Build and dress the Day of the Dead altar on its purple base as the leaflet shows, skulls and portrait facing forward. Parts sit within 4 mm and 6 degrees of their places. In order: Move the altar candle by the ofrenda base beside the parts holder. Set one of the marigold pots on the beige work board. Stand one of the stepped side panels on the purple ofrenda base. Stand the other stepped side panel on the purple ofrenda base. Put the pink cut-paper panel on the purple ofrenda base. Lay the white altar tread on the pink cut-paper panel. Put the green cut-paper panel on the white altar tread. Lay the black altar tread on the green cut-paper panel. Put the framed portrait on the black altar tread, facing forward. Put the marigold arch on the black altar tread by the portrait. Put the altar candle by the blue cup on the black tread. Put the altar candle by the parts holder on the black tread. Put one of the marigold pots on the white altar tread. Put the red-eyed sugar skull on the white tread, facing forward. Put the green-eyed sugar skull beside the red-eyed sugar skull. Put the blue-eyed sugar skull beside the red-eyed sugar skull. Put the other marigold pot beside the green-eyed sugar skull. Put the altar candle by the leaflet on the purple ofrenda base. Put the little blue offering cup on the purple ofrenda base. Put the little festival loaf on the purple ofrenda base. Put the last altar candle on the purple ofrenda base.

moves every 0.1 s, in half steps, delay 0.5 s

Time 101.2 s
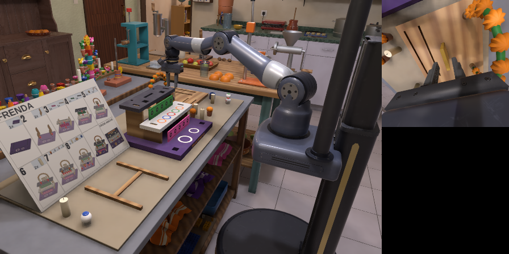C526 R477618618499600500409500541034e538547561

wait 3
R501520498
R501540498
R501548498
R501542498
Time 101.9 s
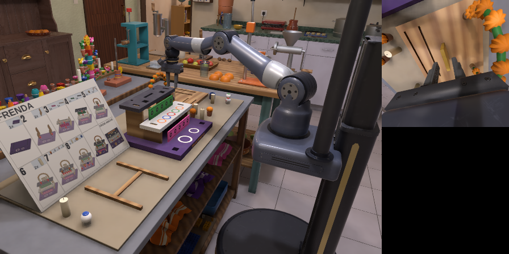C526 R477618618499600500409500541034e538547561

R503526499
R503510499
R503504499
hold
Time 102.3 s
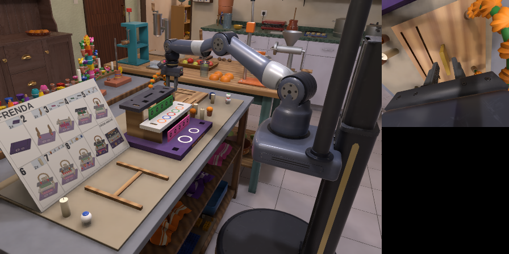C526 R477626618500600500409500541034e538549561

hold
R501498498500500500466
hold
hold
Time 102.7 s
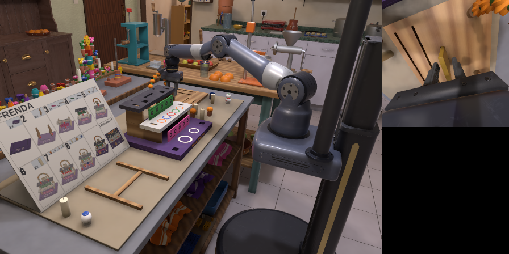C526 R477629618499600500409499541034e537551562

R502498501
hold
hold
hold
hold
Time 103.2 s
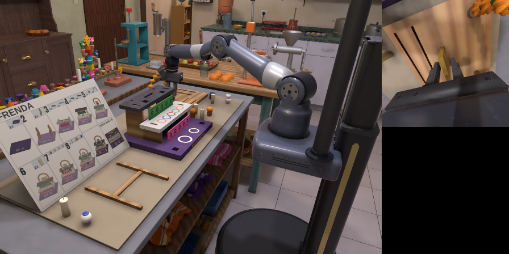C526 R477629618499600500409500541019e537551562

R503476499
R501452496
R500426489
R497414480499500502500
R493408466499500504500
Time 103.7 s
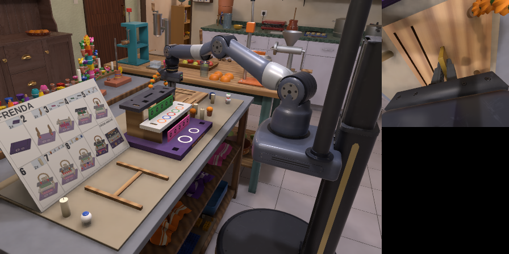C526 R477629618499600500409500541009e537551562

R492408452498500506500
R489414438500500506500
R487424431500500506500
R484430422497500508500
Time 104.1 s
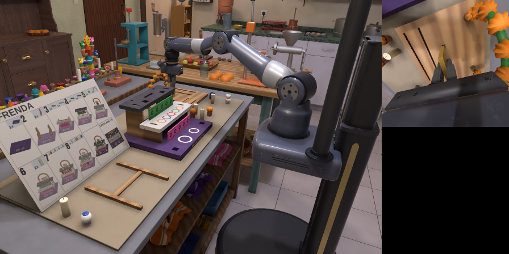C526 R476615616499600500409499541009e539544559

R484440415497500508500
R482450410499500508500
R481458408499500508500
R480464403498500506500
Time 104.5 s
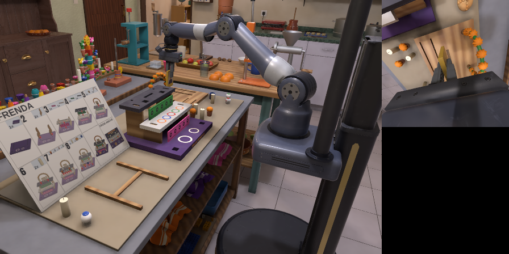C526 R474596603494600499409495541009e542527550

R481472401498500506500
R481478401497500508500
R480482399498500510500
R481490401499500508500
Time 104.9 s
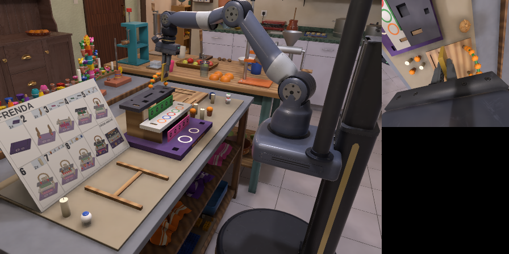C526 R469585584488599498410490542009e546514538

R481494401499500508500
R483500413498502510500
R486506422497502509500
R490510445498500506500
